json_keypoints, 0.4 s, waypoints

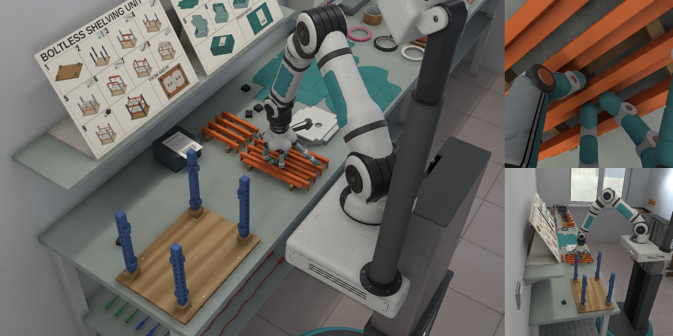R 476 -269 44, 0 -12 -99, -2 99 -12, 22, tips 0 -19 147, 111 -36 131, 11 15 147, -11 15 146, -113 -37 129. Base. Camera -269 981 1417, 40 -59 -70, -82 -57 1
{"arm": {"points": [475.9, -253.8, 163.6, 476.7, -289.3, 47.0, 475.8, -247.8, 41.9], "thumb": [0.0, -18.9, 146.9], "index": [111.4, -36.1, 130.6], "middle": [11.0, 14.9, 146.5], "ring": [-11.4, 15.5, 146.5], "little": [-112.8, -36.6, 128.9]}, "base": [0.0, 0.0, 0.000]}

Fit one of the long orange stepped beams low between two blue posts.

{"arm": {"points": [475.5, -253.8, 162.3, 476.0, -278.5, 44.5, 475.6, -258.7, 42.0], "thumb": [0.0, -10.6, 147.0], "index": [112.8, -36.3, 129.2], "middle": [6.0, 8.6, 146.6], "ring": [-6.6, 9.2, 146.6], "little": [-112.9, -37.0, 128.8]}, "base": [-0.2, -0.2, 0.000]}
